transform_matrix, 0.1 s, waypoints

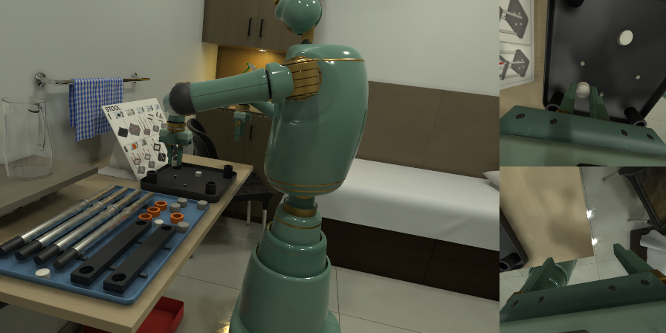R 331 -347 899, 0 0 -100, 0 -100 0, 110. L 490 36 849, -1 0 -100, -100 0 1, 24. Base. Camera 24 1171 1231, 15 -94 -29, -98 -19 11
right matrix: 1.000 0.001 0.000 0.331 0.001 -1.000 0.001 -0.347 0.000 -0.001 -1.000 0.899; gripper: 0.110
left matrix: -0.003 -1.000 -0.010 0.490 -1.000 0.003 0.004 0.036 -0.004 0.010 -1.000 0.849; gripper: 0.024
base: 0.000 0.000 0.000

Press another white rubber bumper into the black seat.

right matrix: 1.000 0.000 0.000 0.331 0.000 -1.000 0.001 -0.347 0.000 -0.001 -1.000 0.899
left matrix: 0.002 -1.000 -0.001 0.496 -1.000 -0.002 0.002 0.012 -0.002 0.001 -1.000 0.830; gripper: 0.014
